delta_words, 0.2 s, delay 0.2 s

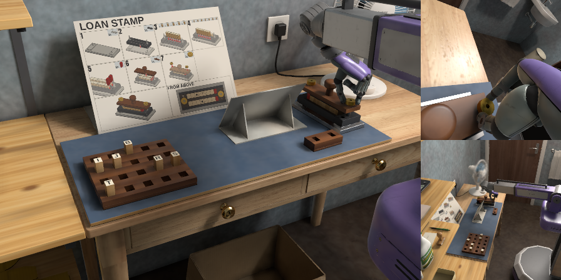R 371 471 1037, 0 100 0, 95 0 -32, 4, tips 15 30 122, 15 65 123, 7 33 70, -8 29 63, -17 31 56. Base. Camera 566, 1 50 87, 100 -1 0

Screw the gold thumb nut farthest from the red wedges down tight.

R right 1 ccw 8 close 2t500500500i500500500m500500501r500500499l500500501 B500500500
